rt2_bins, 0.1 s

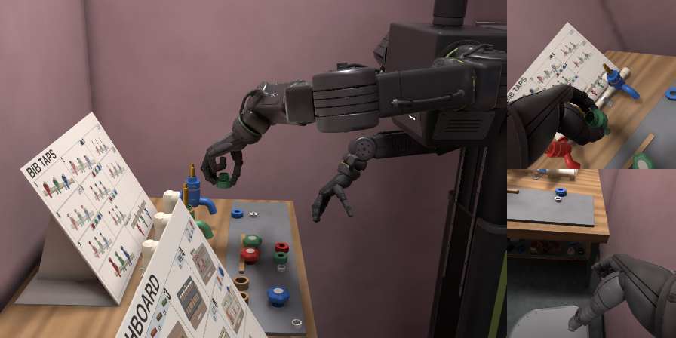R 207 -198 -25, -3 54 -84, 84 -44 -31, 81, tips 13 -10 103, 18 89 104, 3 90 105, -11 90 102, -24 88 86. L 517 18 166, -1 0 -100, -95 32 1, 28, tips 12 -19 104, 21 -59 105, 5 -59 105, -9 -35 47, -18 -35 43. Camera 573 1100 570, -11 -94 -33, -99 10 3

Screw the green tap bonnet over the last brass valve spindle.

0 128 128 128 128 128 128 0 128 128 128 128 128 128 128 128 128 128 128 128 128 128 128 140 131 133 128 128 130 216 128 126 127 128 129 128 128 129 128 128 128 128 128 128 128
